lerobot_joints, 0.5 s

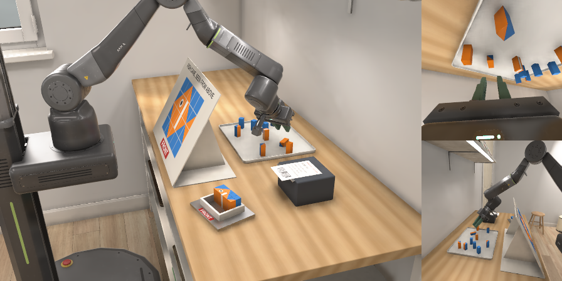R joints 18 58 67 57 44 -96, 714 -110 75, 53 44 -73, -64 77 0, 23. Torso joints 478. Base. Camera 163 -1298 650, 23 87 -43, 96 -27 -3
{"j1.pos": 17.5, "j2.pos": 57.6, "j3.pos": 67.2, "j4.pos": 56.5, "j5.pos": 43.8, "j6.pos": -96.3, "grip.pos": 21, "t1.pos": 477.8, "forward.pos": 0.0, "left.pos": 0.0, "turn_left.pos": 0.0}

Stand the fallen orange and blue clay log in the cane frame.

{"j1.pos": 17.7, "j2.pos": 59.1, "j3.pos": 67.0, "j4.pos": 57.5, "j5.pos": 43.4, "j6.pos": -98.0, "grip.pos": 21, "t1.pos": 477.7, "forward.pos": -0.1, "left.pos": -0.1, "turn_left.pos": 0.0}
